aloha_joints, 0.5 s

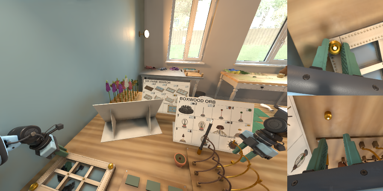R joints 95 95 -88 89 119 -69 87, 366 -561 69, 9 41 -91, -98 22 0, 30. L joints 113 44 -105 70 -74 55 -38, 635 301 45, 18 -29 -94, -85 -52 0, 23. Torso joints 399. Base. Head -15 28. Camera 203 -24 565, 85 -23 -46, -26 -97 0
[1.970, 0.768, -1.837, 1.222, -1.290, 0.968, -0.669, 0.21, 1.654, 1.661, -1.536, 1.561, 2.078, -1.202, 1.518, 0.27, 0.399, 0.000, 0.000, 0.000, -0.265, 0.484]

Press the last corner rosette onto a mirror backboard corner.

[1.967, 0.766, -1.839, 1.220, -1.293, 0.969, -0.667, 0.00, 1.655, 1.660, -1.534, 1.561, 2.078, -1.204, 1.519, 0.27, 0.399, 0.000, 0.000, 0.000, -0.264, 0.484]
